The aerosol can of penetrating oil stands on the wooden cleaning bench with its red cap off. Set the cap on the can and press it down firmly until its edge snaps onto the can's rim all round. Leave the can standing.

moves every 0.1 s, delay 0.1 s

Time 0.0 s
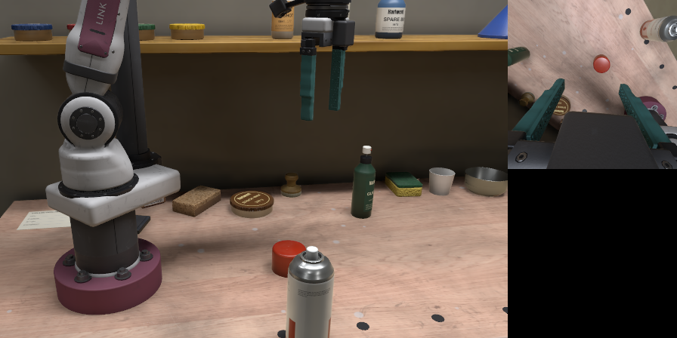C519 R526538433500600500441500419080

hold
R498504499
R495511498
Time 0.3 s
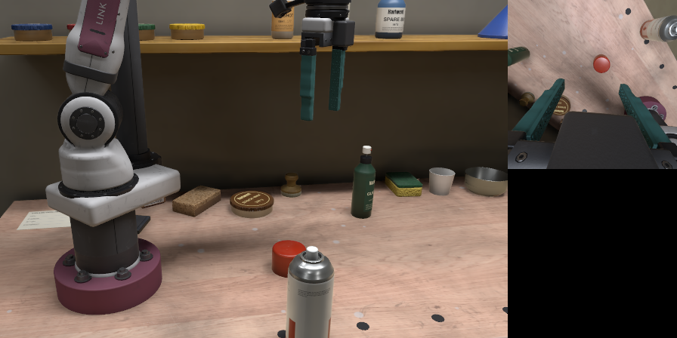C519 R526538433500600500441500419080

R491523497501500501500
R488534496
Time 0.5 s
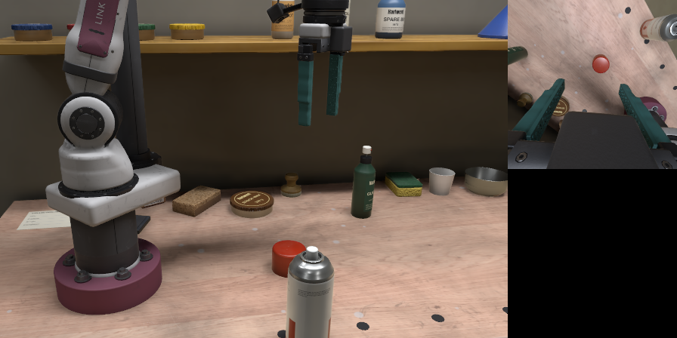C519 R525541432500600500441500419080

R486543496501500502500
R486549496501500502500
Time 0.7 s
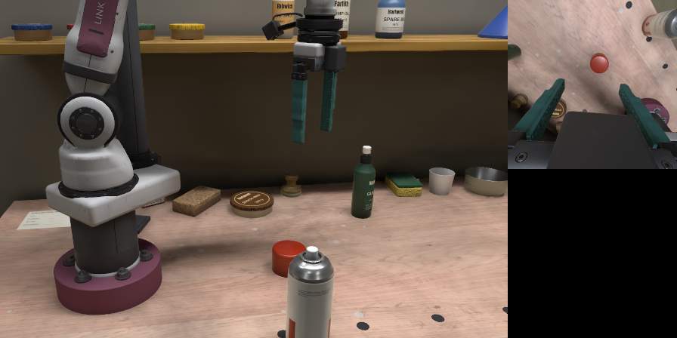C519 R522549432499600501441500419080

R487552496502500502500
R488553497502500502500
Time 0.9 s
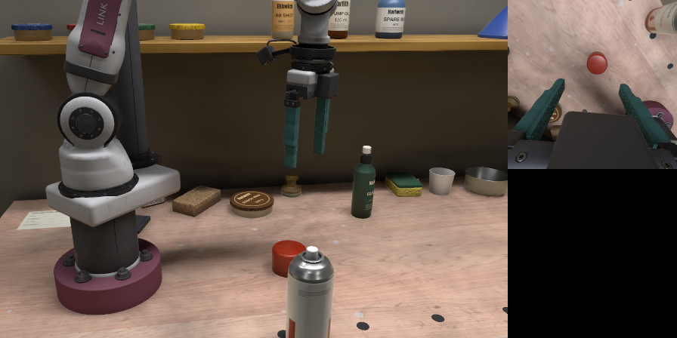C519 R519560431497600502441500419080

R490552498501500502500
R492552498
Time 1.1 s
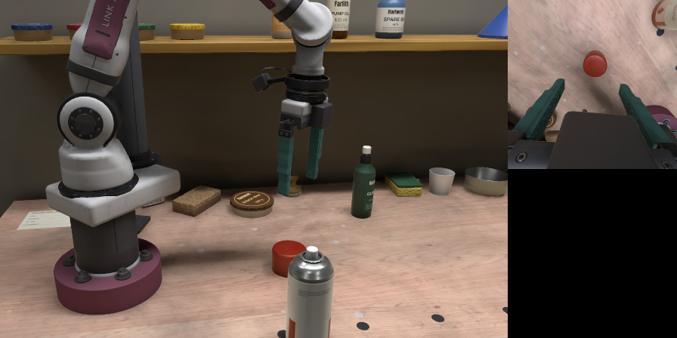C519 R517571430496600503442500419080

R495546499501500501500
R497538500
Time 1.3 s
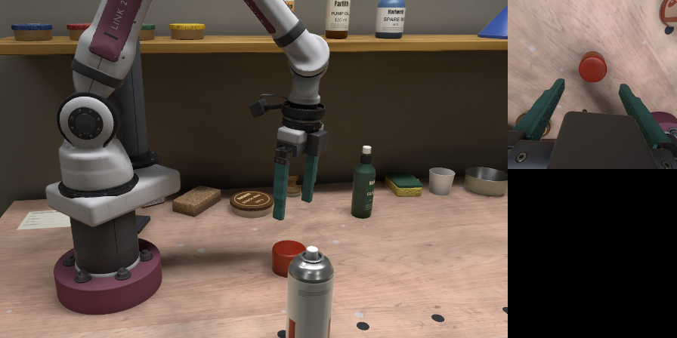C519 R516581430494600503442499419080

R498527500
R499518500
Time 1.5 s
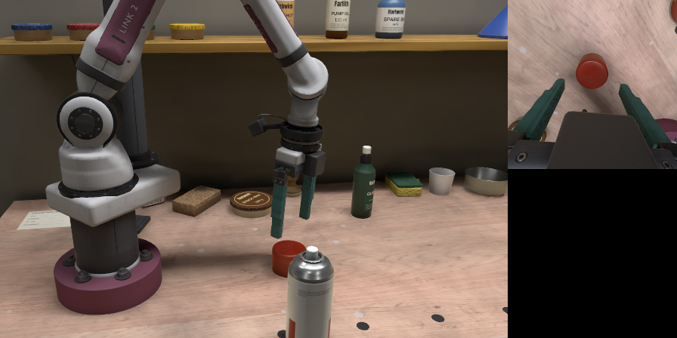C519 R515589430494600504441500419080

R500509500
hold
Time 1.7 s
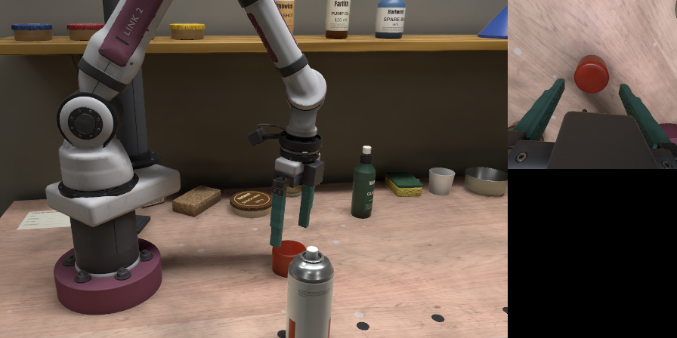C519 R515592430494600504441500419080

R500500500
hold
hold
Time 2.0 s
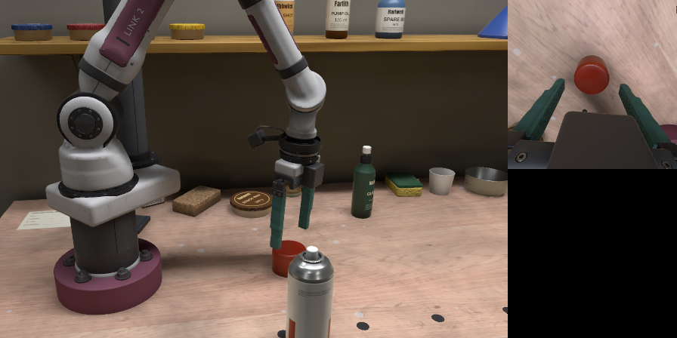C519 R515592430494600504441500419080

R500505500
R499513501
R499521501
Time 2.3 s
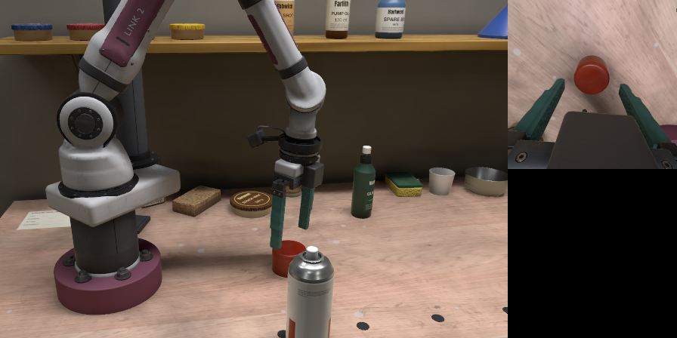C519 R515593430494600504442500419080

R499525501500500500496
R499524500
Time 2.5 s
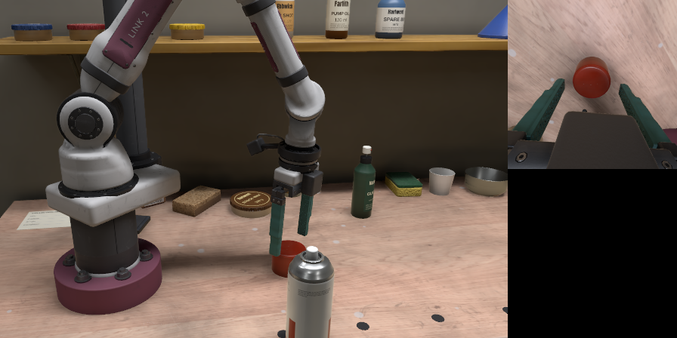C519 R515597430494600504442500419080

R499518500
R500511500500500499496
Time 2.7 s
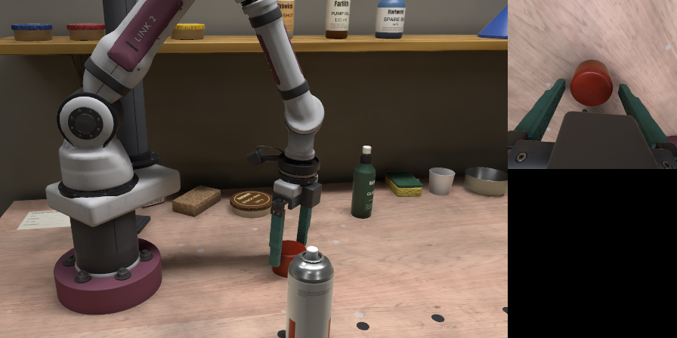C519 R514602430494600504442500419076

hold
R500501500500500500496
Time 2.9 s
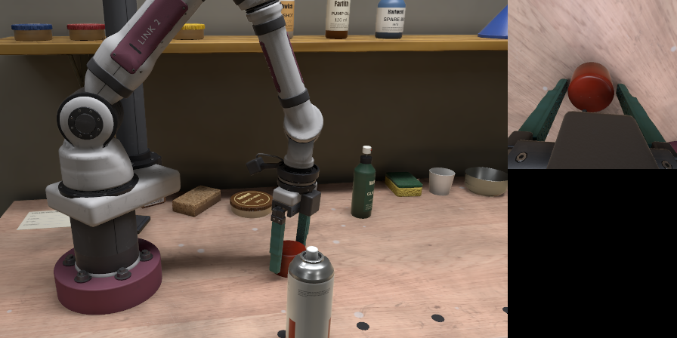C519 R514605430494600504442500419072

hold
R500500500500500500496
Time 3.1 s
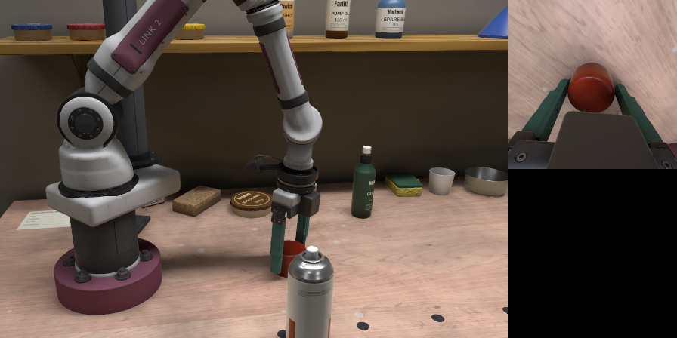C519 R514605430494600504442500419068

hold
R500500500500500500496
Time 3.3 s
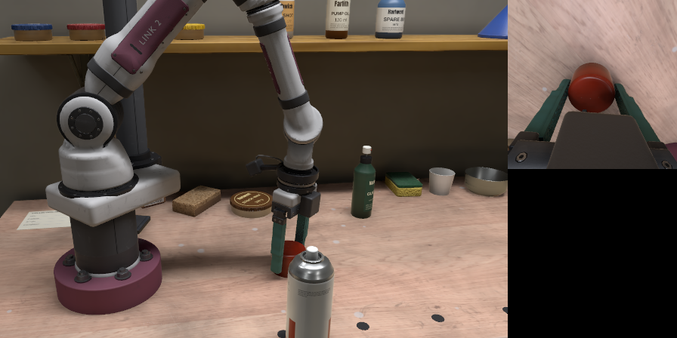C519 R514605430494600504442500419064

hold
R500500500500500500496
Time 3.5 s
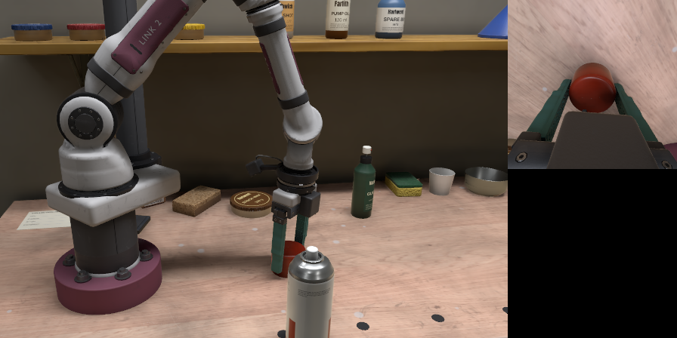C519 R514605430494600504442500419061

hold
R501495500
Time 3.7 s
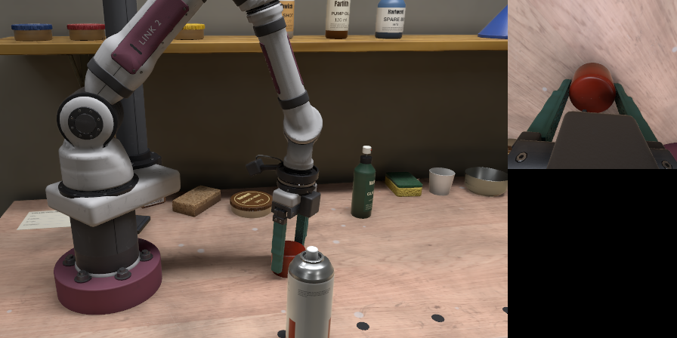C519 R514605430494600504442500419061

R501488500
R501477499500500500496
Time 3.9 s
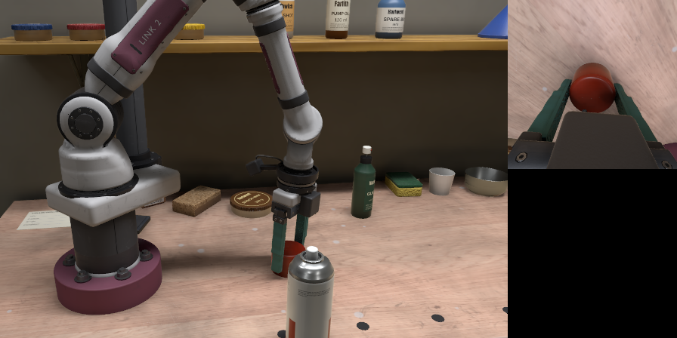C519 R514604430494600504442500419060

R500466497
R501457492
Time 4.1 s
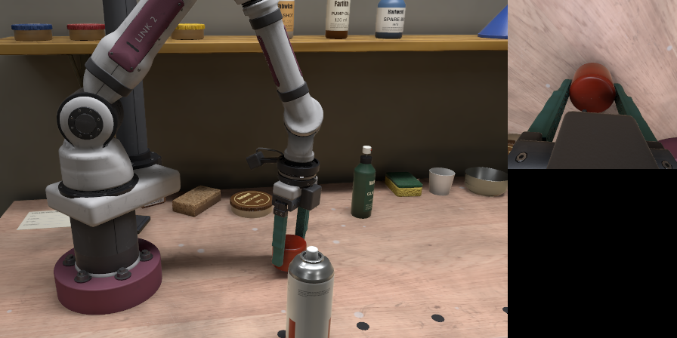C519 R515600430495600504442500419060

R502453487
R502453480
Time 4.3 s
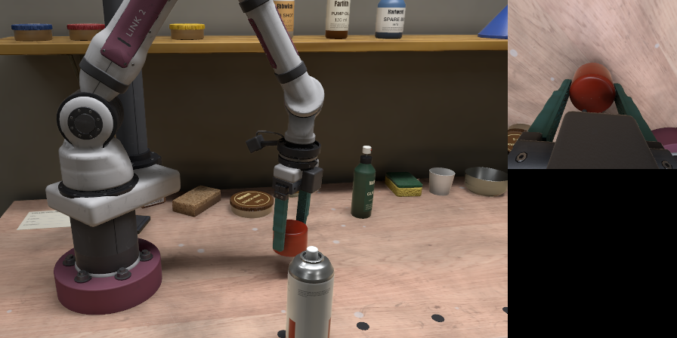C519 R515591429495600504442501419060

R502456473
R502461466
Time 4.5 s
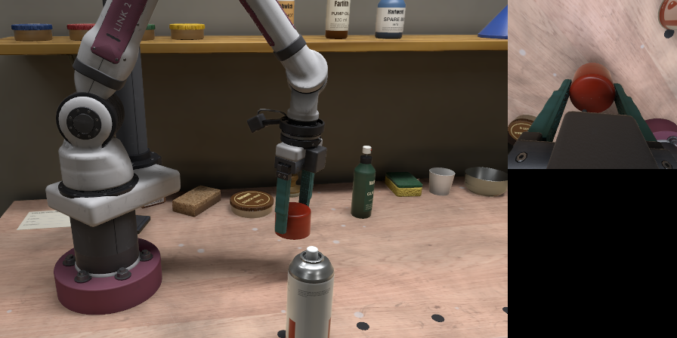C519 R515582425495600505442501419060

R501466460
R501472455
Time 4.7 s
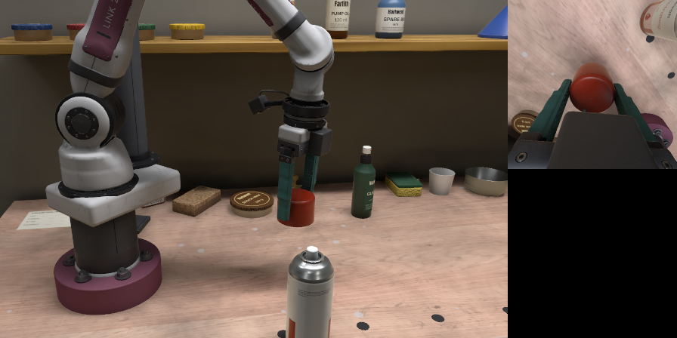C519 R516573418495600505442501419060

R502479451
R502485449
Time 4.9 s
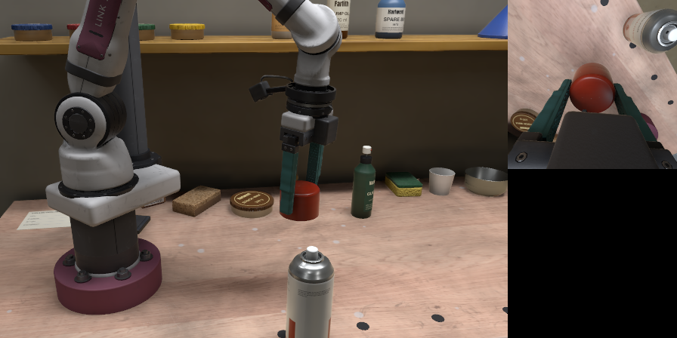C519 R516567410495600505442501419060

R501490449
R501494454
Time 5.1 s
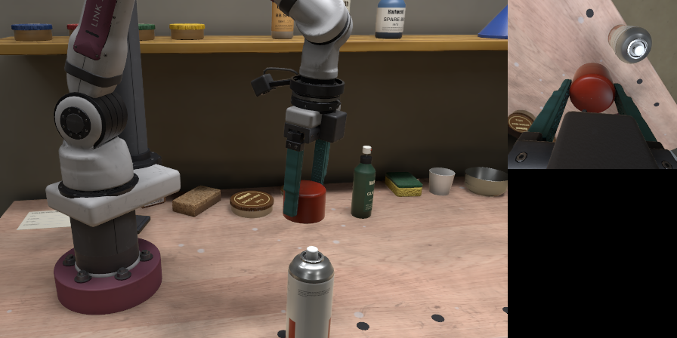C519 R517564400494600505442501419060

R501497462
R501498473
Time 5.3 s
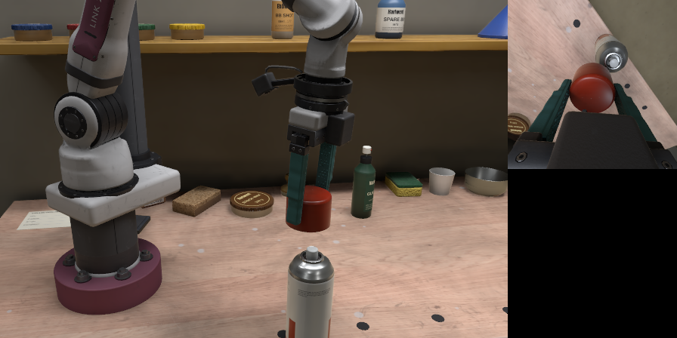C519 R518562390494600505442501419060

R500500482
R500500490
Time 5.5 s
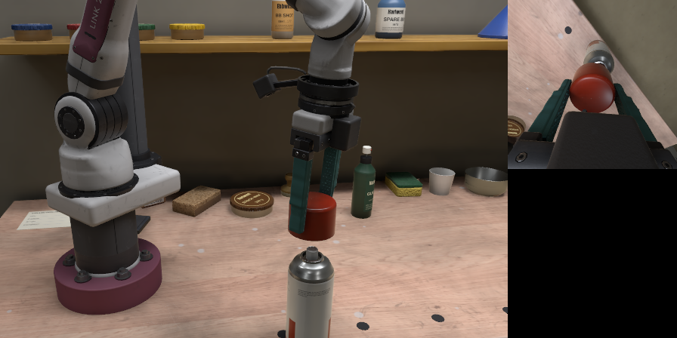C519 R518562384494600505442501419060

hold
hold
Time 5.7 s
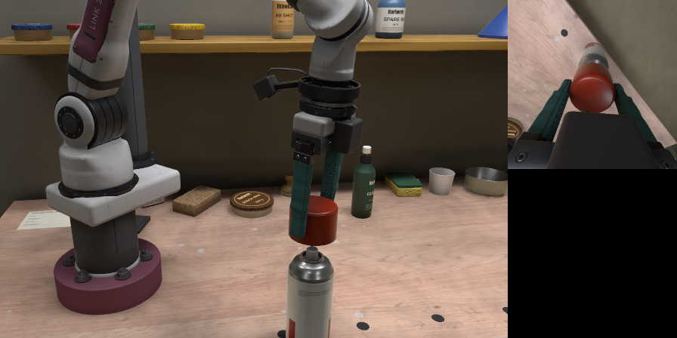C519 R518562382494600504442500419060

hold
R500506500
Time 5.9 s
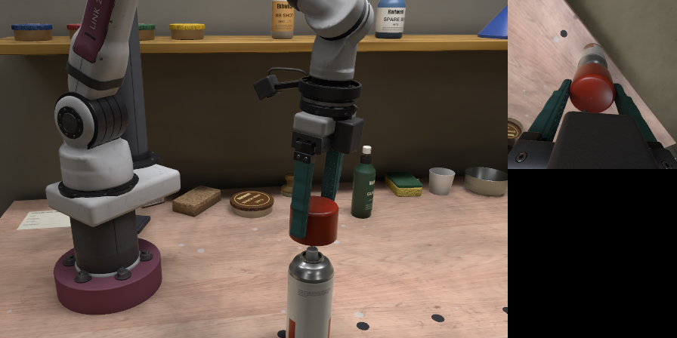C519 R518562382494600504442500419060

R500513500
R501520500
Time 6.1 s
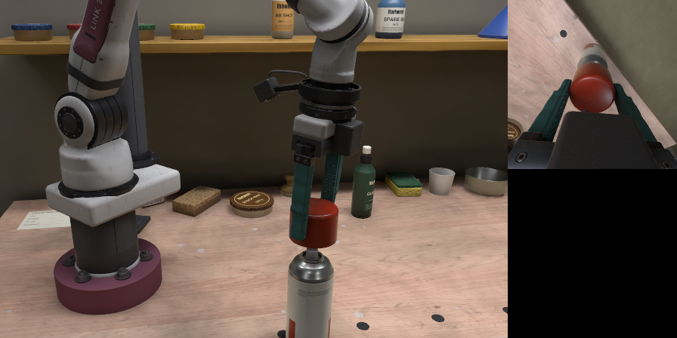C519 R518564382494600504442500419060

R501523500
R500520500
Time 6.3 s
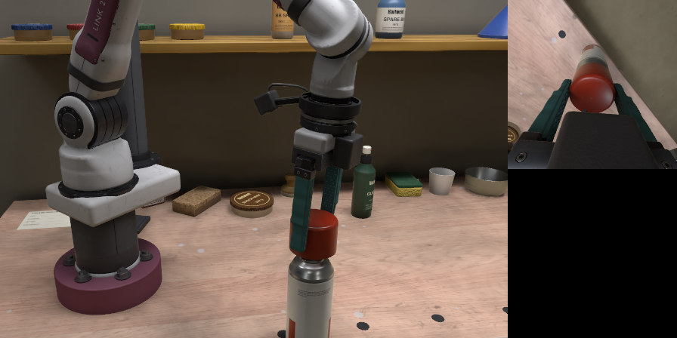C519 R518568382494600504442500419060

R500515500
R500511500
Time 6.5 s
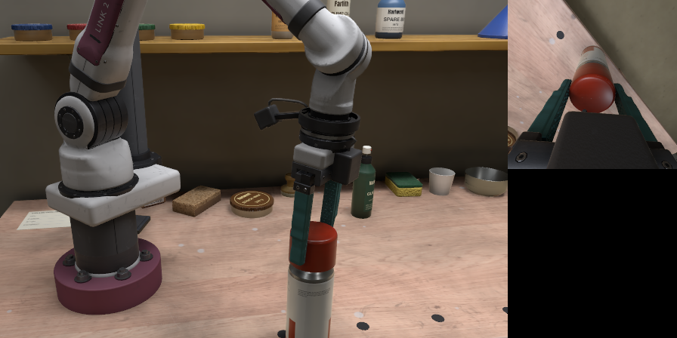C519 R518572382494600504442500419060

R500508500
R500504500
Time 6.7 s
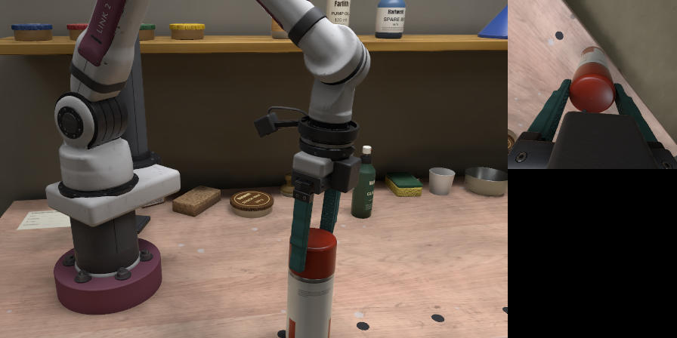C519 R518574382494600504442500419061

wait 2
R500503500500500500519
hold
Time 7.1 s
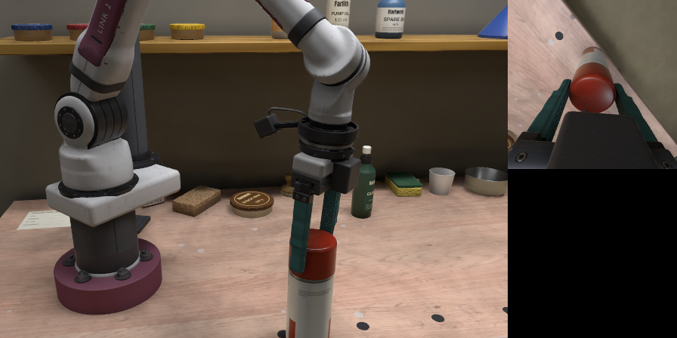C519 R518574382494600504442500419061

hold
hold
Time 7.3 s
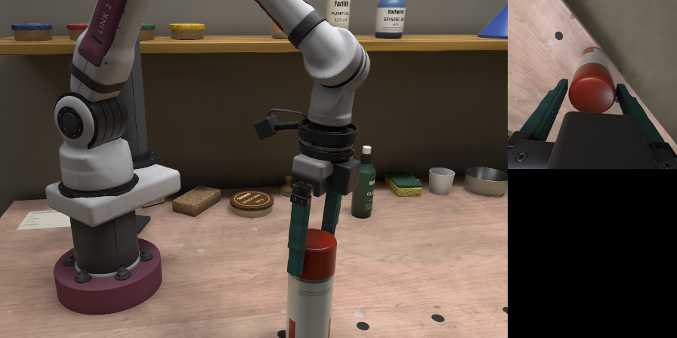C519 R518575382494600504442500419078

R500496500
R499491500
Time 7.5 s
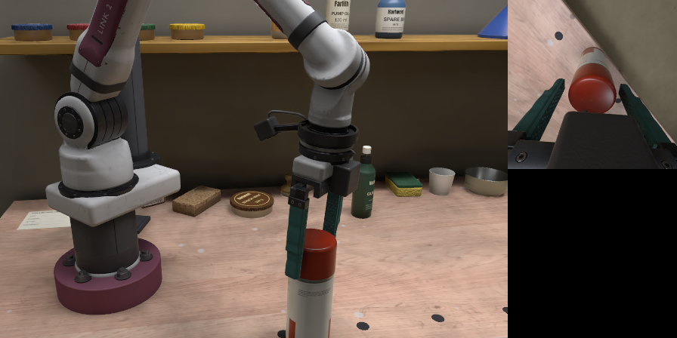C519 R518575382494600504442500419080

R499485500
R499480500
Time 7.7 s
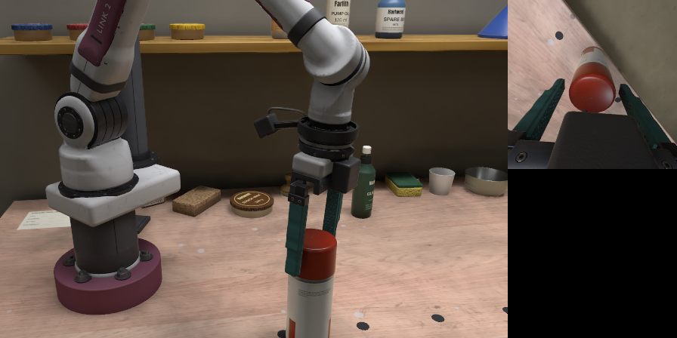C519 R518573382494600504442500419080

R499480501
R499483501
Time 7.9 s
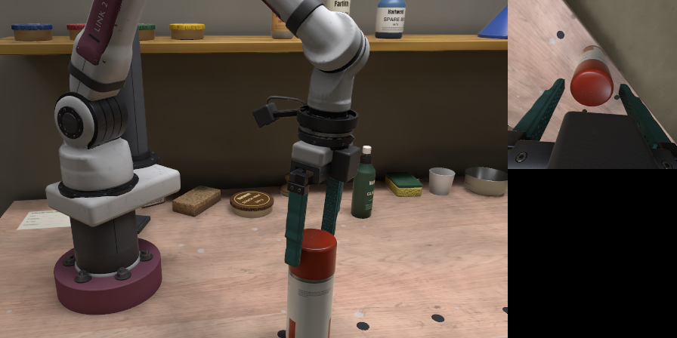C519 R518569382494600504442500419080

R500489500500500500460
R500494500500500500460
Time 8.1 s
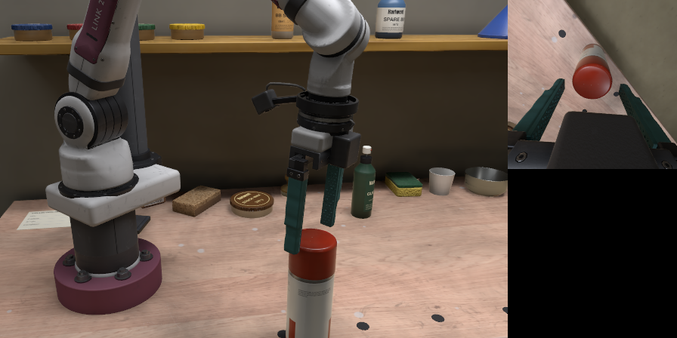C519 R518566382494600504442500419080

R500498500500500500460
R500501500500500500463
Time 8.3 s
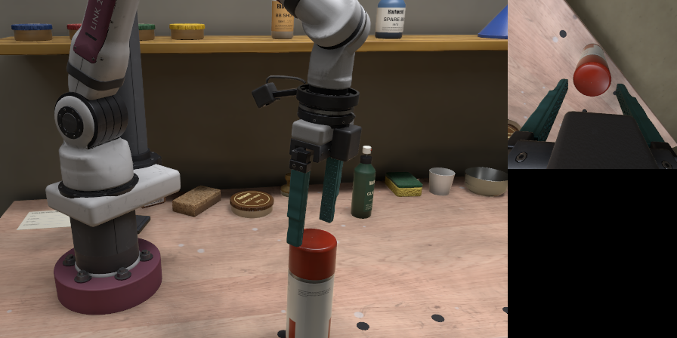C519 R518564382495600504442500419063

R500504500
R499506500
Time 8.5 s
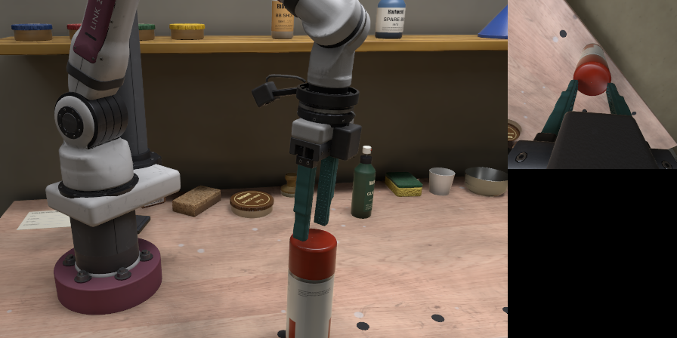C519 R518564382495600504442500419034

R500508500
R500509500
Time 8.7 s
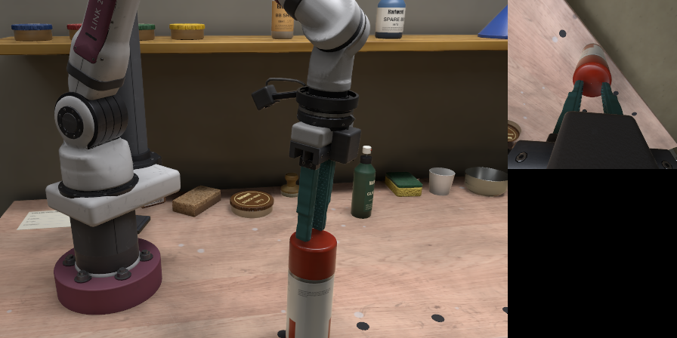C519 R518565382495600504442500419026

R500509500
R499512501
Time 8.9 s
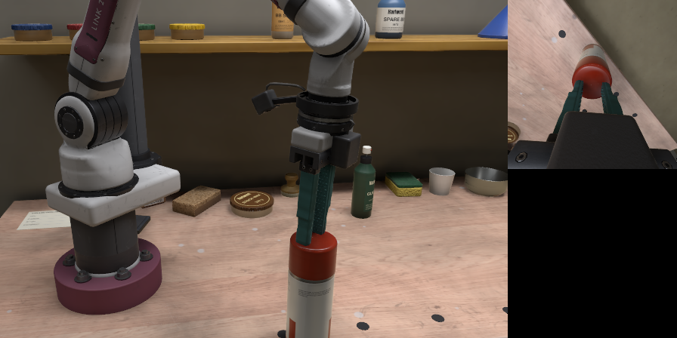C519 R518566382495600504441500419026

R499514501
R499515501
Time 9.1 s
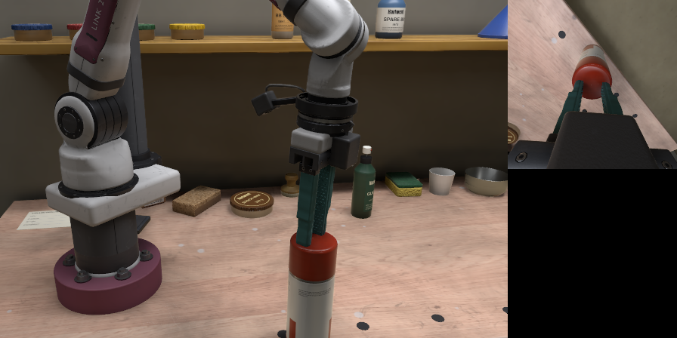C519 R518567382495600504441500419026

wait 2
R499509501
R499501501
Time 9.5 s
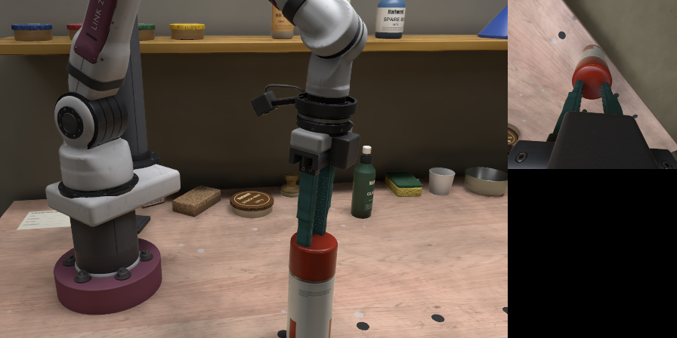C519 R518567382496600503441500419026

R499487501
R500472500501500501540
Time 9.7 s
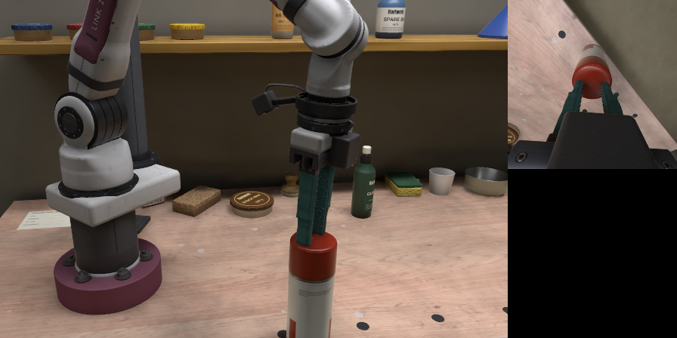C519 R518566382495600504441500419026

R501463499500500500540
R501464499500500500540
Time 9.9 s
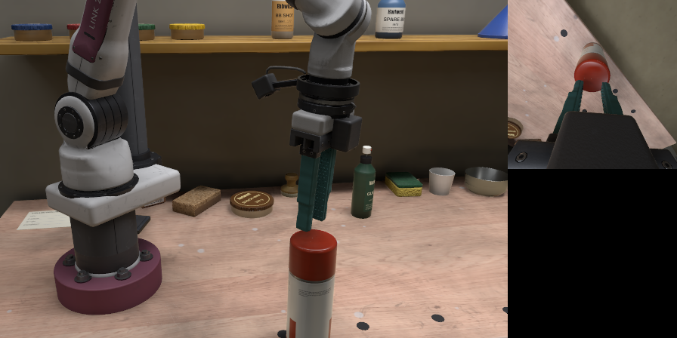C519 R518560382494600504441500419030

R501472500500500500540
R500481500500500501529
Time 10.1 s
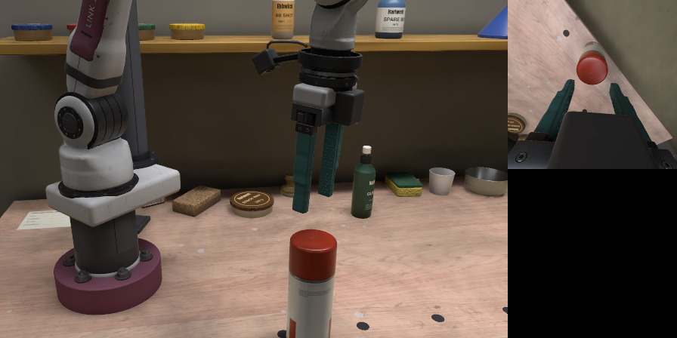C519 R518553382495600504442500419059

R500491500
hold
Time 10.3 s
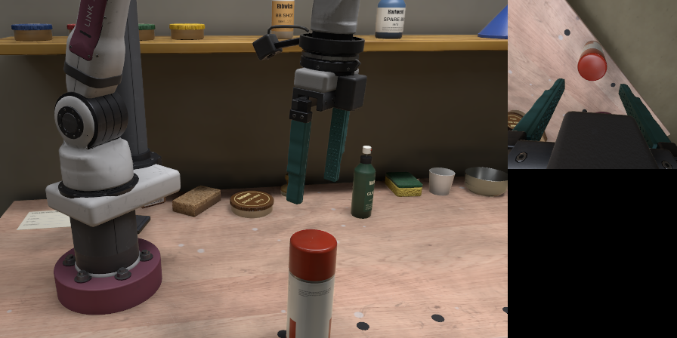C519 R518549382494600504441500419080

hold
hold
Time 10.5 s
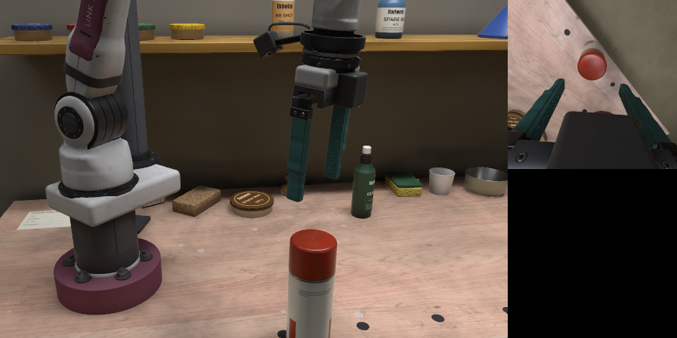C519 R518549382494600504441500419080

hold
hold
